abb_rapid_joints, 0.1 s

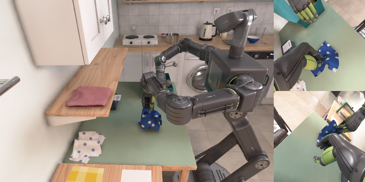R joints 85 72 -95 121 112 -56 -51, 351 -204 970, 0 0 -100, 1 100 0, 36, tips 15 22 124, 21 72 126, 4 72 125, -12 72 121, -27 74 109. L joints 89 24 -91 97 95 -72 -18, 431 20 988, -1 33 -94, -1 94 33, 0, tips 13 -41 124, 22 -51 126, 1 -51 126, -12 -47 121, -27 -49 109. Torso joints 460. Base. Camera 463 883 1625, 5 -86 -51, -100 -4 -3
T_ROB_R: MoveAbsJ [85.4,71.9,-95.2,120.5,111.7,-55.6,-50.5], vmax, fine, tool0;
T_ROB_R: g_MoveTo 35.5;
T_ROB_R: Set_thumb [15.1,21.6,124.4];
T_ROB_R: Set_index [20.9,72.2,125.7];
T_ROB_R: Set_middle [4.0,71.9,125.4];
T_ROB_R: Set_ring [-12.3,72.4,121.2];
T_ROB_R: Set_little [-27.2,74.2,109.1];
T_ROB_L: MoveAbsJ [89.2,24.0,-90.9,96.6,94.8,-71.8,-17.7], vmax, fine, tool0;
T_ROB_L: g_MoveTo 0.0;
T_ROB_L: Set_thumb [13.4,-41.1,123.7];
T_ROB_L: Set_index [22.0,-51.3,126.0];
T_ROB_L: Set_middle [1.3,-50.9,125.7];
T_ROB_L: Set_ring [-12.5,-47.1,121.3];
T_ROB_L: Set_little [-27.5,-48.8,109.3];
Set_torso [459.6];
Set_base [0.0,0.0,0.0];

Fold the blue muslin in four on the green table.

T_ROB_R: MoveAbsJ [85.4,71.8,-95.4,120.5,111.7,-55.5,-50.6], vmax, fine, tool0;
T_ROB_R: g_MoveTo 35.2;
T_ROB_R: Set_thumb [15.1,21.7,124.4];
T_ROB_R: Set_index [20.9,71.7,125.4];
T_ROB_R: Set_middle [4.0,71.8,125.6];
T_ROB_R: Set_ring [-12.3,72.6,121.2];
T_ROB_R: Set_little [-27.1,74.3,109.1];
T_ROB_L: MoveAbsJ [89.1,23.1,-93.3,96.0,92.9,-73.9,-17.5], vmax, fine, tool0;
T_ROB_L: Set_thumb [20.5,-77.3,102.3];
T_ROB_L: Set_index [17.9,-26.9,113.9];
T_ROB_L: Set_middle [4.7,-39.6,119.4];
T_ROB_L: Set_ring [-12.4,-47.0,122.1];
T_ROB_L: Set_little [-27.5,-48.7,109.3];
Set_base [-0.1,-0.1,0.0];
